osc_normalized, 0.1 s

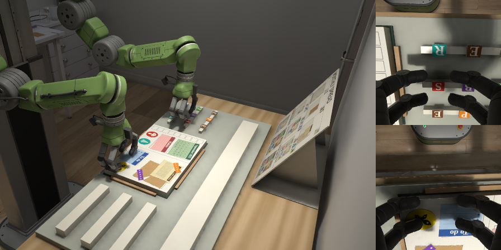R 450 -83 34, 0 8 -100, -1 100 8, 47, tips 18 -31 130, 18 32 131, -18 32 130, -18 -31 130. L 510 228 52, 0 0 -100, 0 100 0, 28, tips 19 21 131, 18 -22 131, -18 -22 130, -18 22 131. Base. Camera 946 -702 657, -35 77 -53, 90 43 5

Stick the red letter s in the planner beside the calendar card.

[0.023, -0.036, 0.074, 0.000, 0.000, 0.000, 0.25, 0.000, 0.000, 0.000, 0.000, 0.000, 0.000, 0.000, 0.000, 0.000, 0.000, 0.000, 0.000, 0.003, 0.001, -0.042, 0.007, 0.000, 0.000, 0.56, 0.000, 0.000, 0.000, 0.000, 0.000, 0.000, 0.000, 0.000, 0.000, 0.000, 0.000, 0.000, 0.000, 0.000, 0.000]
